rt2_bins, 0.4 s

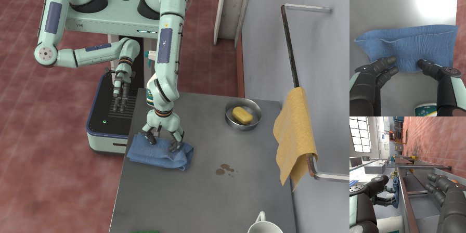R 536 56 876, 98 -1 -21, -21 0 -98, 96, tips 0 -60 177, 15 59 178, -15 59 178. L 757 267 918, 0 1 -100, -13 -99 -1, 49, tips 0 36 177, 15 -36 178, -15 -35 178. Camera 1563 322 2033, -64 -2 -77, -8 100 5

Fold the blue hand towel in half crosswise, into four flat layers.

0 128 128 128 128 128 128 93 128 128 128 128 128 128 128 128 128 134 120 128 128 128 73 172 128 129 128 128 128 128 128 128 128
